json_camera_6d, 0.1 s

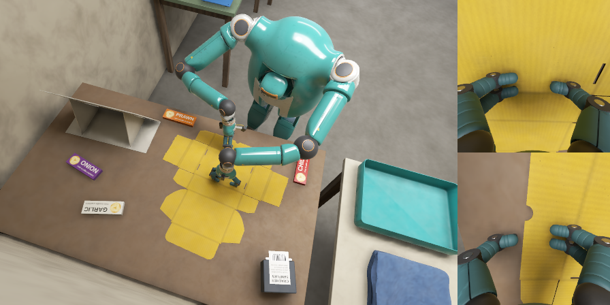R 10 -52 1329, 7 60 80, -21 79 -57, 45, tips 0 -31 128, 12 31 131, -12 31 130. L -18 136 1226, -6 50 86, 92 36 -14, 46, tips 0 33 129, 12 -30 129, -12 -31 130. Base. Camera 1146, 5 -47 -88
{"right": {"position": [0.010, -0.052, 1.329], "rotation": [0.975, 0.129, -0.178, -0.209, 0.793, -0.572], "gripper": 0.045, "thumb": [0.000, -0.031, 0.128], "index": [0.012, 0.031, 0.131], "middle": [-0.012, 0.031, 0.130]}, "left": {"position": [-0.018, 0.136, 1.226], "rotation": [0.383, -0.784, 0.488, 0.921, 0.361, -0.145], "gripper": 0.046, "thumb": [0.000, 0.033, 0.129], "index": [0.012, -0.030, 0.129], "middle": [-0.012, -0.031, 0.130]}, "base": [0.000, 0.000, 0.000]}

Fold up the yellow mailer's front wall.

{"right": {"position": [0.009, -0.048, 1.331], "rotation": [0.974, 0.132, -0.182, -0.214, 0.789, -0.576], "gripper": 0.046, "thumb": [0.000, -0.032, 0.130], "index": [0.012, 0.031, 0.131], "middle": [-0.012, 0.031, 0.130]}, "left": {"position": [-0.017, 0.138, 1.230], "rotation": [0.385, -0.784, 0.486, 0.921, 0.358, -0.151], "gripper": 0.047, "thumb": [0.000, 0.032, 0.130], "index": [0.012, -0.032, 0.131], "middle": [-0.012, -0.032, 0.131]}, "base": [0.000, 0.000, 0.000]}
